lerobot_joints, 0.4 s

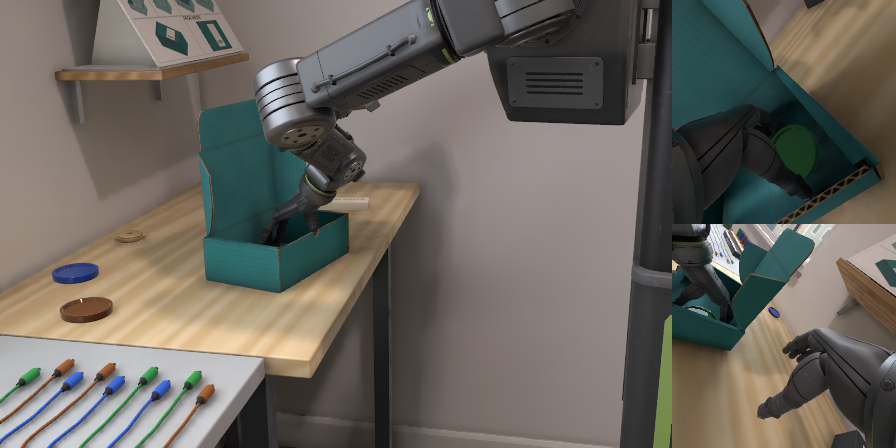R joints 75 56 -95 79 131 -32 -61, 592 -243 916, 14 19 -97, 56 79 24, 75, tips 12 -5 104, 17 83 106, 3 83 106, -11 84 102, -23 83 88. L joints 68 8 -108 82 29 -65 95, 514 -54 797, 0 0 -100, -100 6 0, 81, tips 12 10 103, 18 -88 105, 4 -88 105, -11 -89 103, -24 -87 86. Torso joints 762. Base. Camera -136 1104 1221, 43 -86 -28, -90 -44 -3
{"right_j1.pos": 74.5, "right_j2.pos": 55.7, "right_j3.pos": -95.4, "right_j4.pos": 78.9, "right_j5.pos": 130.6, "right_j6.pos": -32.4, "right_j7.pos": -61.5, "right_grip.pos": 93, "right_thumb_x.pos": 12.4, "right_thumb_y.pos": -4.7, "right_thumb_z.pos": 104.4, "right_index_x.pos": 17.3, "right_index_y.pos": 82.7, "right_index_z.pos": 105.5, "right_middle_x.pos": 3.5, "right_middle_y.pos": 83.2, "right_middle_z.pos": 105.7, "right_ring_x.pos": -10.6, "right_ring_y.pos": 83.8, "right_ring_z.pos": 101.9, "right_little_x.pos": -23.4, "right_little_y.pos": 83.4, "right_little_z.pos": 88.2, "left_j1.pos": 67.7, "left_j2.pos": 7.8, "left_j3.pos": -108.1, "left_j4.pos": 82.0, "left_j5.pos": 28.6, "left_j6.pos": -65.4, "left_j7.pos": 95.4, "left_grip.pos": 100, "left_thumb_x.pos": 12.3, "left_thumb_y.pos": 9.7, "left_thumb_z.pos": 103.5, "left_index_x.pos": 17.8, "left_index_y.pos": -88.3, "left_index_z.pos": 104.5, "left_middle_x.pos": 3.6, "left_middle_y.pos": -88.1, "left_middle_z.pos": 105.3, "left_ring_x.pos": -10.5, "left_ring_y.pos": -88.9, "left_ring_z.pos": 102.6, "left_little_x.pos": -23.8, "left_little_y.pos": -87.5, "left_little_z.pos": 85.9, "t1.pos": 761.6, "forward.pos": 0.0, "left.pos": 0.0, "turn_left.pos": 0.0}

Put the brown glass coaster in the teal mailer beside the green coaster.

{"right_j1.pos": 76.8, "right_j2.pos": 57.2, "right_j3.pos": -99.1, "right_j4.pos": 81.8, "right_j5.pos": 127.1, "right_j6.pos": -27.4, "right_j7.pos": -53.3, "right_grip.pos": 93, "right_thumb_x.pos": 12.2, "right_thumb_y.pos": -4.7, "right_thumb_z.pos": 104.6, "right_index_x.pos": 17.3, "right_index_y.pos": 82.7, "right_index_z.pos": 105.5, "right_middle_x.pos": 3.5, "right_middle_y.pos": 83.4, "right_middle_z.pos": 105.7, "right_ring_x.pos": -10.6, "right_ring_y.pos": 84.0, "right_ring_z.pos": 101.8, "right_little_x.pos": -23.5, "right_little_y.pos": 83.4, "right_little_z.pos": 88.5, "left_j1.pos": 70.2, "left_j2.pos": 9.5, "left_j3.pos": -106.5, "left_j4.pos": 86.8, "left_j5.pos": 30.6, "left_j6.pos": -68.5, "left_j7.pos": 94.7, "left_grip.pos": 100, "left_thumb_x.pos": 12.3, "left_thumb_y.pos": 17.1, "left_thumb_z.pos": 99.5, "left_index_x.pos": 17.7, "left_index_y.pos": -96.0, "left_index_z.pos": 100.1, "left_middle_x.pos": 3.6, "left_middle_y.pos": -96.6, "left_middle_z.pos": 101.3, "left_ring_x.pos": -10.5, "left_ring_y.pos": -96.4, "left_ring_z.pos": 98.6, "left_little_x.pos": -23.8, "left_little_y.pos": -93.5, "left_little_z.pos": 81.9, "t1.pos": 761.8, "forward.pos": -0.1, "left.pos": -0.1, "turn_left.pos": 0.0}
